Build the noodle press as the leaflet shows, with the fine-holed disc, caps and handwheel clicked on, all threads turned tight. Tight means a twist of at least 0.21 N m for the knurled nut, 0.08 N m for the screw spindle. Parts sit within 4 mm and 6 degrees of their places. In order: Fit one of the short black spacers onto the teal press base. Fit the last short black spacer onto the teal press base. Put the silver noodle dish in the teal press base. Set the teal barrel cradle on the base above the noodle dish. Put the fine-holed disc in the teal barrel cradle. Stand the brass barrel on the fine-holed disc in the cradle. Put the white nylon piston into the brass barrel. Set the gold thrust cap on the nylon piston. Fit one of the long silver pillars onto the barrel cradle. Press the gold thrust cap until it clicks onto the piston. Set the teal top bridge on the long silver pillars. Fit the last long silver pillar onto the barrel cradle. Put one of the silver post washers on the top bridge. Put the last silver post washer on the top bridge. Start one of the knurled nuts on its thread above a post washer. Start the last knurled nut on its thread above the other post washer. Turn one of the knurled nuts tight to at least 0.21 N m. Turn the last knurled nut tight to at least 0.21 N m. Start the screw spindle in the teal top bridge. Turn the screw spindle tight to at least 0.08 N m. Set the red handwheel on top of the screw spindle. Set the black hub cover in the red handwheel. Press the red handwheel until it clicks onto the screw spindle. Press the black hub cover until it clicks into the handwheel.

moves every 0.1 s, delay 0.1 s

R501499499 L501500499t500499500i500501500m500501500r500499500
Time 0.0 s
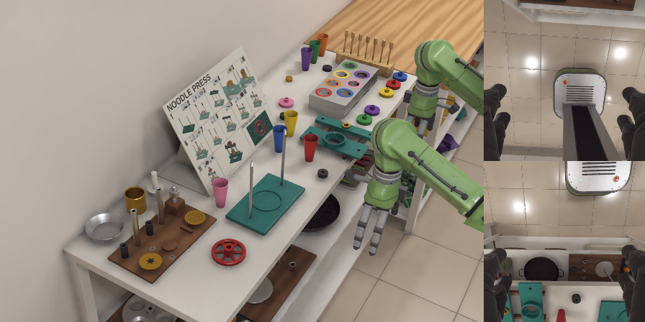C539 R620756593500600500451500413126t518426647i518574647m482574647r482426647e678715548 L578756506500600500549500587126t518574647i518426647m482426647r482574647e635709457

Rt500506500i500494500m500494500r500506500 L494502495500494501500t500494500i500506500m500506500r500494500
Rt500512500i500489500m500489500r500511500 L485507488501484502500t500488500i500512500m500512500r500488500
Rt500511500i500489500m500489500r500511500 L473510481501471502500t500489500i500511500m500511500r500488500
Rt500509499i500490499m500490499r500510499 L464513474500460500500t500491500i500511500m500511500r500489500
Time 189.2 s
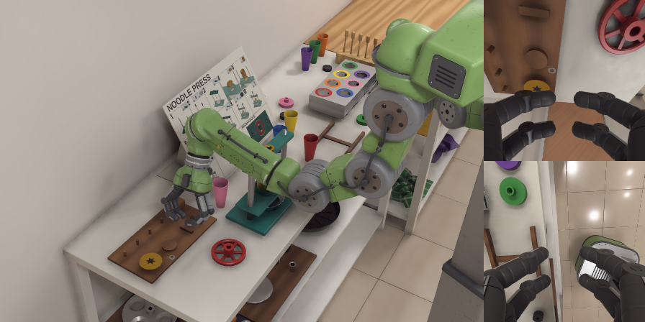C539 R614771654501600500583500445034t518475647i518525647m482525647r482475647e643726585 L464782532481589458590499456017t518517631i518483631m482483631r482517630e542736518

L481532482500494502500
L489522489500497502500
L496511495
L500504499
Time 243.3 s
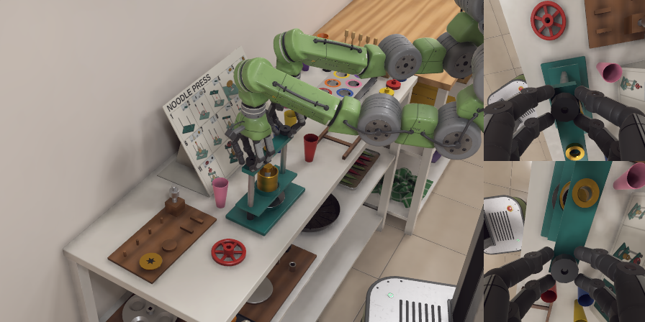C539 R531754600500600500402500520022t518481647i518519646m482519647r482481647e605707617 L508754565500600501422500563022t518519647i518481647m482481647r482519647e581709546

R502500500500441500500 L502499500500442500500
R502499500500441500500 L502499500500441500500
R501499500500441500500 L501499500500441500500
R501499500500442500500 L501499501500442500500e498501501
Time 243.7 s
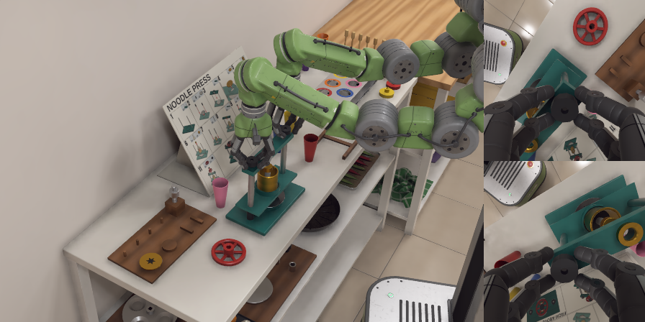C539 R531754600500600500420500440022t518481647i518519646m482519647r482481647e605711617 L508754565500600500401500483022t518519647i518481647m482481647r482519647e580714546

R501499500500442500500e497504499 L501499500500442500500e499496500
R502499501501441500500 L502499500500441500500
R502499501500441500500e497501500 L502499500500441500500e496503501
R501500500500441500500e498499500 L502499501500441500500e496501501
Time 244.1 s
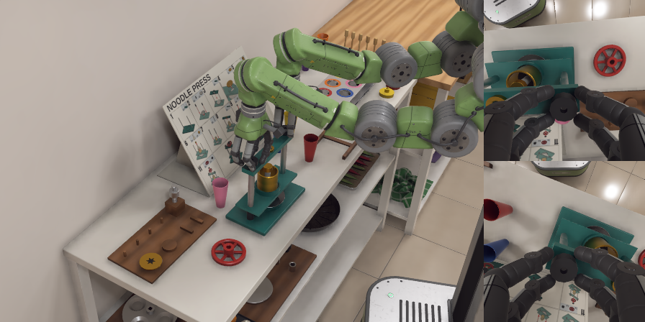C539 R531754600500600500492500400022t518481647i518519646m482519647r482481647e604713617 L508754565500600500447500415022t518519647i518481647m482481647r482519647e580714546

R501499500500442501500e498498500 L501499500500441500500e497498500
R501499500500442501500 L501499500500442500500e498497500
R502499500500441500500e498500500 L501499500500442500500
R502499501501441500500e498497500 L502499500500441500500e497501500
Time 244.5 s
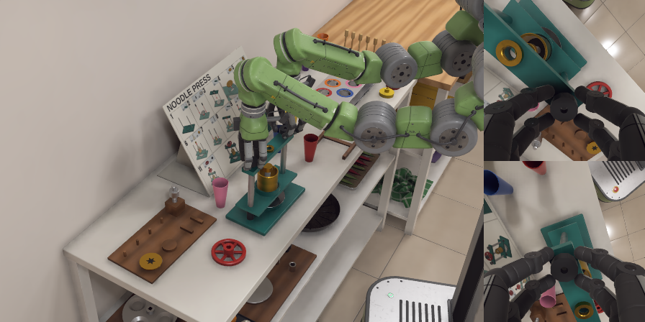C539 R531754600500600500569500428022t518481647i518519646m482519647r482481647e604714617 L508754565500600500528500404022t518519647i518481647m482481647r482519647e580714547

R501499501500441500500e499497500 L502499501500441500500e498499500
R501500500500441500500e498501500 L502499500500441500500e498498500
R502499500500441500500e499500500 L501499500500441500500e498500500
R502499500500441500500 L501499500500441500500e500498500
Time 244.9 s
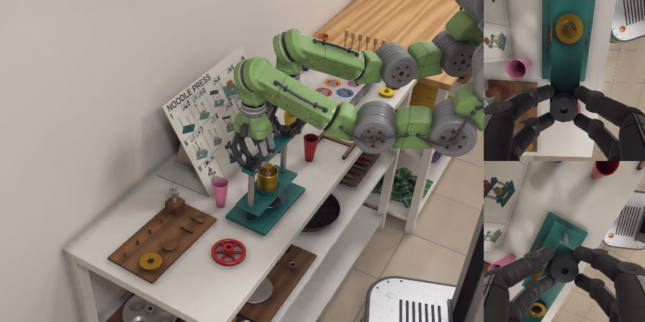C539 R531754600500600500600500504022t518481647i518519646m482519647r482481647e604713617 L508754565500600500591500458022t518519647i518481647m482481647r482519647e579715547

R501499500500441500500 L501499500500441500500
R501499501500454501500 L502499500500454500500
R501499501500476501500 L501498500500476501500
L502499501
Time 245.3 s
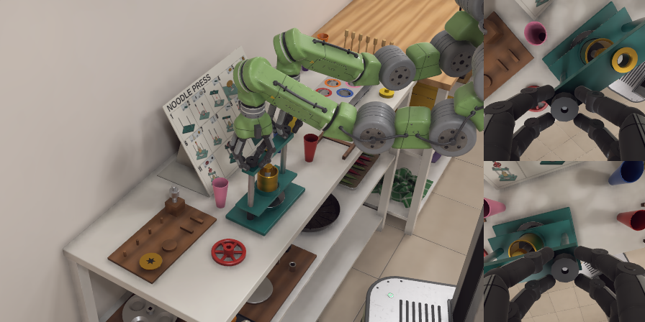C539 R531754600500600500567500574022t518481647i518519646m482519647r482481647e603715616 L508754565501600500594499535022t518519647i518481647m482481647r482519647e579715547

hold
hold
hold
Rt500503500i500498500m500497500r500503500 L501499500500500500500t500497500i500503500m500503500r500497500
Rt500505500i500495500m500494500r500505500 Lt500495500i500506500m500505500r500495500
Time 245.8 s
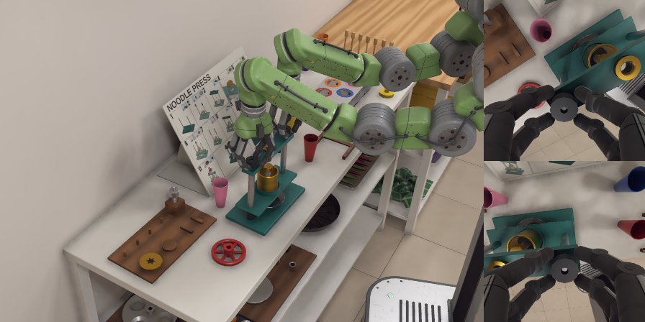C539 R531754600499600500563500578022t518481647i518519646m482519647r482481647e603716617 L508754565500600500592500540022t518519647i518481647m482481647r482519647e579716547

Rt500505500 Lt500495500m500505500r500495500
Rt500505500i500495500m500494500r500505500 L502499500t500495500i500506500m500505500r500495500
R502499500t500505500i500495500m500494500r500505500 Lt500495500i500506500m500505500r500495500
R502499500500504500500t500505500i500495500m500499499r500505500 L502499500500504500500t500499500i500501500m500506500r500494500
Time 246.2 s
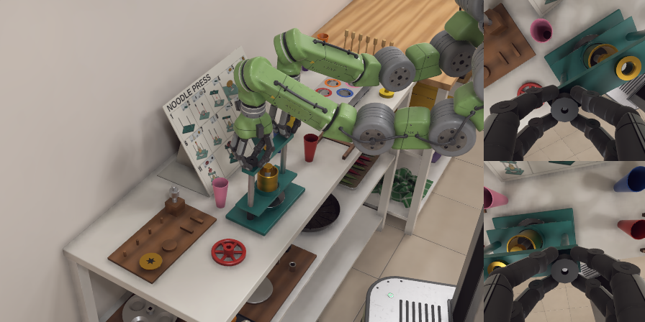C539 R531754600500600500563500578012t518487647i518514646m482514647r482486647e603716617 L508754565500600500592500540012t518514647i518486647m482486647r482515647e579716547

R501499500500524500500t500502499i500498499m500496498r500503499 L501499500500524500500t500497498i500505498m500504498r500496498
R501500500500545500500t500506497i500492496m500490495r500508496 L501500500500545500500t500493497i500511495m500510496r500490496
R502500500500556500500t500508496i500489495m500485494r500511495 L502499500500556500500t500490496i500517493m500513494r500486493
R502499500499558500500t500508496i500488495m500484494r500512495 L502498500500558500500t500489495i500517492m500514493r500484492
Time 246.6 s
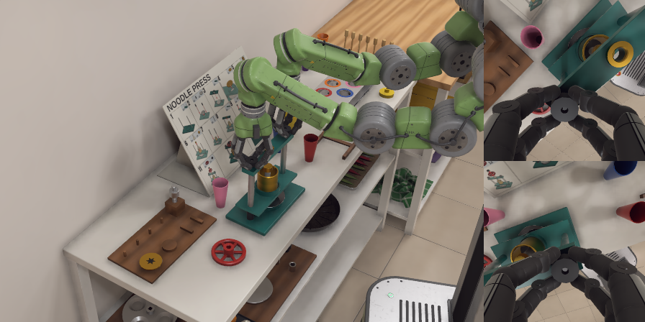C539 R531754600500600500584500554007t519489646i518512646m482513647r482489646e604714617 L508754565500600500600500509007t519511646i518488647m482490646r482512647e579715547

R501498500499559500500t500508496i500488495m500485494r500513494 L502498500500559500500r500486493
R501498500500559500500t499509496i500486494m500484493r500514494 L502498500500559501500t499491496r500487494
R501498500500559500500 L502498500500559501500
R501498500500559501500 L502498500500559500500
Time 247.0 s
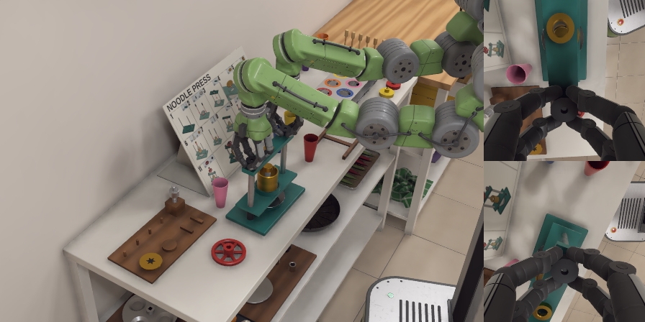C539 R531754600500600500596500472003t519491645i518510645m482510646r482490645e605709617 L508754565500600500573500431003t519509645i518490646m482491645r482509645e581711546

R501498500500559501500 L502498500500559500500
R501498500500559500500 L502498500500559500500
R501498500500558500500 L502498500500558500500
R501498500500559500500 L502498500500559500500
